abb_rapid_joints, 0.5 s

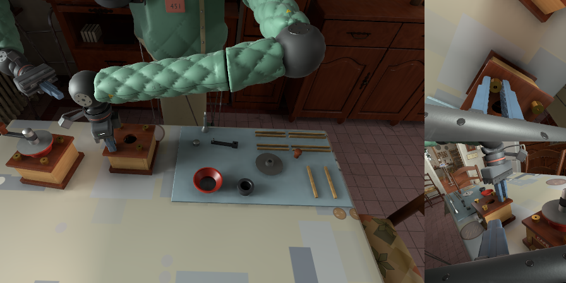R joints 79 132 -116 141 -5 33 60, 324 -470 184, 70 68 -22, 70 -72 0, 0. L joints 91 -4 -101 101 88 -79 -164, 515 -323 116, 0 0 -100, -100 -2 0, 18. Torso joints 635. Base. Camera 1078 -175 716, -63 19 -75, 26 97 3
T_ROB_R: MoveAbsJ [79.5,131.9,-116.0,140.5,-4.5,32.6,60.2], vmax, fine, tool0;
T_ROB_R: g_MoveTo 0.0;
T_ROB_L: MoveAbsJ [90.8,-4.4,-101.0,101.1,88.5,-78.8,-163.6], vmax, fine, tool0;
T_ROB_L: g_MoveTo 17.9;
Set_torso [634.6];
Set_base [0.0,0.0,0.0];

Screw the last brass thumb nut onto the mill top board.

T_ROB_R: MoveAbsJ [79.8,131.8,-116.7,140.3,-4.6,32.6,59.8], vmax, fine, tool0;
T_ROB_R: g_MoveTo 0.1;
T_ROB_L: MoveAbsJ [90.5,-4.4,-101.1,101.0,88.3,-78.7,-148.5], vmax, fine, tool0;
T_ROB_L: g_MoveTo 32.9;
Set_torso [638.2];
Set_base [0.0,-0.1,0.0];
